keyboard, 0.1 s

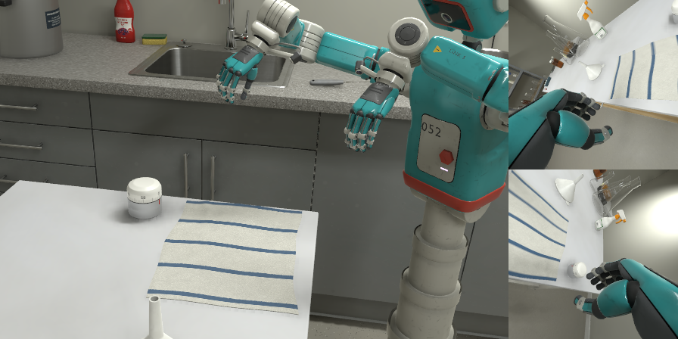R -18 324 979, -16 98 8, -67 -5 -74, 24, tips 10 14 82, 14 48 83, 3 48 83, -8 48 81, -18 49 72. L 173 324 786, -3 100 1, 68 2 73, 24, tips 10 -14 82, 14 -48 83, 3 -48 83, -8 -48 80, -18 -49 72. Camera 1452, 2 43 90, 100 -4 0

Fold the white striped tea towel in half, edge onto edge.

R> a7 f17 s5 i1 q2 j2 x19 thumb -1 -14 7 index 0 4 2 middle 0 2 1 L> a10 f17 w13 q2 x19 thumb -1 14 7 index 0 -4 2 middle 0 -2 1
